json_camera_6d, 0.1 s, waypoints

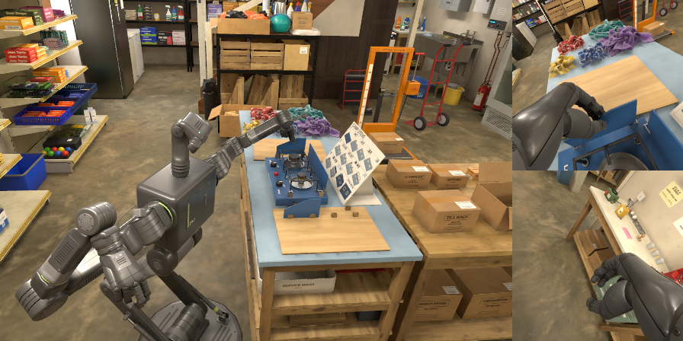R -300 316 885, -3 87 49, 72 36 -59, 26, tips 15 26 125, 24 67 125, 6 68 125, -10 40 66, -21 39 60. L 202 -163 1952, 29 79 54, 11 53 -84, 0, tips 15 -39 125, 24 -53 126, 7 -53 126, -10 -41 59, -21 -41 54. Base. Camera 962, 3 -87 -49
{"right": {"position": [-0.300, 0.316, 0.885], "rotation": [0.690, -0.335, 0.642, 0.723, 0.359, -0.590], "gripper": 0.026, "thumb": [0.015, 0.026, 0.125], "index": [0.024, 0.067, 0.125], "middle": [0.006, 0.068, 0.125], "ring": [-0.010, 0.040, 0.066], "little": [-0.021, 0.039, 0.060]}, "left": {"position": [0.202, -0.163, 1.952], "rotation": [0.950, -0.305, -0.065, 0.112, 0.529, -0.841], "gripper": 0.000, "thumb": [0.015, -0.039, 0.125], "index": [0.024, -0.053, 0.126], "middle": [0.007, -0.053, 0.126], "ring": [-0.010, -0.041, 0.059], "little": [-0.021, -0.041, 0.054]}, "base": [0.000, 0.000, 0.000]}

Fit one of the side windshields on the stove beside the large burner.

{"right": {"position": [-0.300, 0.316, 0.885], "rotation": [0.689, -0.330, 0.645, 0.723, 0.358, -0.590], "gripper": 0.026, "thumb": [0.014, 0.027, 0.124], "index": [0.023, 0.067, 0.125], "middle": [0.006, 0.067, 0.125], "ring": [-0.010, 0.040, 0.066], "little": [-0.021, 0.039, 0.059]}, "left": {"position": [0.202, -0.156, 1.956], "rotation": [0.950, -0.305, -0.066, 0.112, 0.530, -0.841], "gripper": 0.001, "thumb": [0.017, -0.048, 0.123], "index": [0.023, -0.049, 0.125], "middle": [0.006, -0.050, 0.124], "ring": [-0.010, -0.041, 0.060], "little": [-0.021, -0.040, 0.054]}, "base": [0.000, -0.001, 0.000]}
